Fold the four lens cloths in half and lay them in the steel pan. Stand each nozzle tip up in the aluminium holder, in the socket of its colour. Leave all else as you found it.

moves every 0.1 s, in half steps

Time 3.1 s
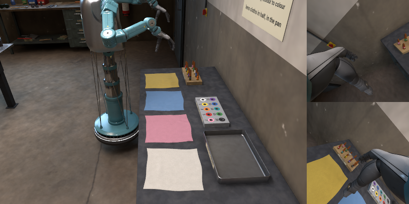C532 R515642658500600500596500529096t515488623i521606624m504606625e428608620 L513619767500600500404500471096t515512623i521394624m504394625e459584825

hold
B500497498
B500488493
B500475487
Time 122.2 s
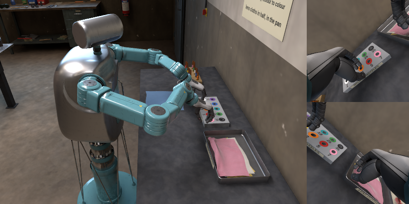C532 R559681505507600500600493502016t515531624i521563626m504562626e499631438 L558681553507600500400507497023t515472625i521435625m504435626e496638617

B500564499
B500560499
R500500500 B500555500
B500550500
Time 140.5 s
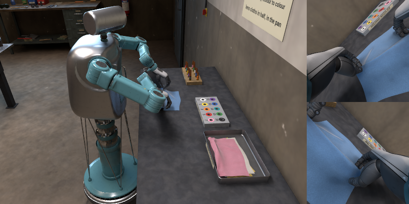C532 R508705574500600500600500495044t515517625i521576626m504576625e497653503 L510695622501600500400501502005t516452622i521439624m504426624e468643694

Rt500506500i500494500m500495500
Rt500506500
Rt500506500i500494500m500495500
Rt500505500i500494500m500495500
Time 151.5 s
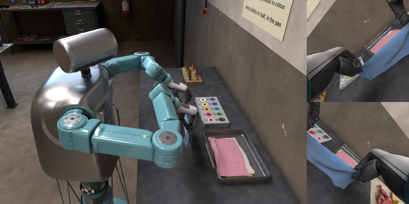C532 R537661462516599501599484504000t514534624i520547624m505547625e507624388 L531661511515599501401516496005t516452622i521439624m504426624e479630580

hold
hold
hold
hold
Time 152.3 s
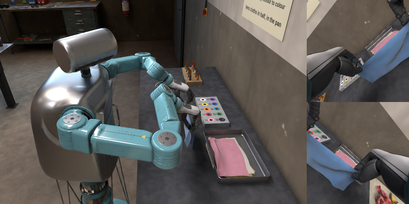C532 R540660461517599500598483504000t514534624i520547624m505547625e507624386 L535660509517599501402517496005t516452622i521439624m504426624e482630578

R537490478501500494500 L537490478501500494500
R537490478501502494500 L537490478501500494500
R539490478501500494500 L539492478500500496500
R540490477501500494500 L540492477498502495500
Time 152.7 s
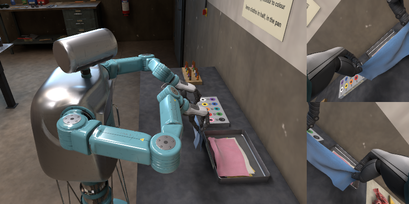C532 R548658456521598501598479504000t514534624i520547624m505547625e506623382 L543658504521598501402521496005t516452622i521439624m504426624e487630572

R541488475501502494500 L542490476499502493500
R542488476501502494500e495490482 L542488476502500492500
R544490477501500494500 L542490476501500494500
R546496477499500493500 L546494477499500493500e519494474
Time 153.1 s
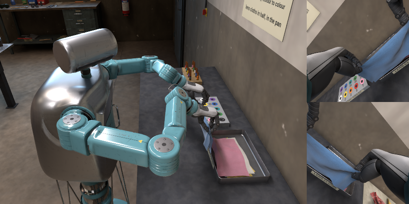C532 R557656451525597501597475503000t514534624i520547624m505547625e504622378 L552656499525597501403525497005t516452622i521439624m504426624e492630566

R550500479501500494500 L550498479499500493500
R551502480501500494500 L553502481501500494500
R553502481501500494500 L553504481501500494500
R553502481501500494500 L553502481499500493500
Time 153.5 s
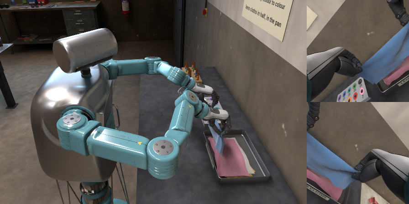C532 R568656446529596501596471503000t514534624i520547624m505547625e504623376 L563656494529596501404529497005t516452622i521439624m504426624e495630559

R554502479501500494500 L551502480499500493500
R552502478501500494500 L553502481501500494500
R551502480501500494500e501498503 L553502481501500494500
R551502480 L551500480501500494500
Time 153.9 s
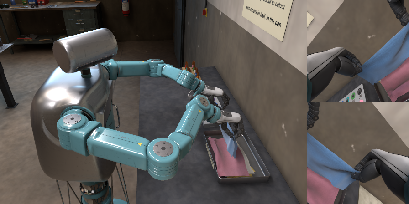C532 R580656442533594501594467503000t514534624i520547624m505547625e504624377 L575656490533594501406533497005t516452622i521439624m504426624e499631552

R551502482501500494500 L551502482499500493500
R550508488501500494500 L550508488e512498470
R549514494501500494500 L549514494500500496500e509498476
R547518500 L547516498501500494500
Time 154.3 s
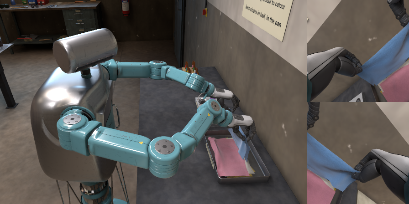C532 R591658439536593501593464502000t514534624i520547624m505547625e505625380 L586658487536593501407536497005t516452622i521439624m504426624e502630545

R544518501500500496500 L544518501501500494500
R543518503501500494500 L541520502500500496500
R541518502501500494500 L541520502500500496500
R541518502500500496500 L543518503500500496500
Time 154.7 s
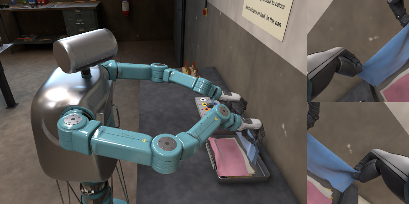C532 R600662439539592501592461502000t514534624i520547624m505547625e506627386 L595662487539592502408539497005t516452622i521439624m504426624e503632539

R541518502500500496500 L541518502500500496500
R539518503500500496500e505502537 L539518503500500496500
R535516501500500496500 L534516503500500496500
R522508501 L522510501500500496500
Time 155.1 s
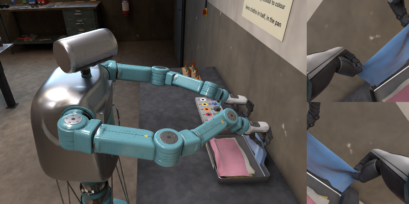C532 R609666439542591501591458503000t514534624i520547624m505547625e508628394 L604666488541591502409541497005t516452622i521439624m504426624e504633532

hold
hold
hold
R501500498
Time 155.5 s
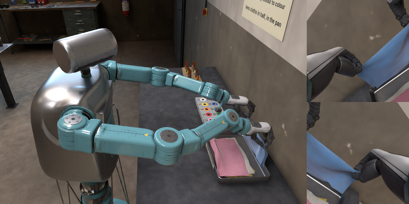C532 R610666439542591501591458503000t514534624i520547624m505547625e508629395 L605666488542591501409542497005t516452622i521439624m504426624e504633531

hold
hold
hold
hold
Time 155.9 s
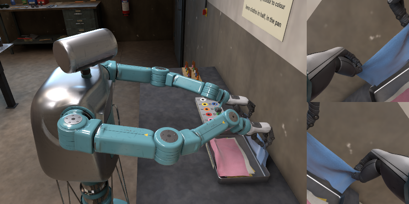C532 R610666439542591501591458502000t514534624i520547624m505547625e508629395 L605666488542591501409542497005t516452622i521439624m504426624e504633531

hold
hold
hold
hold
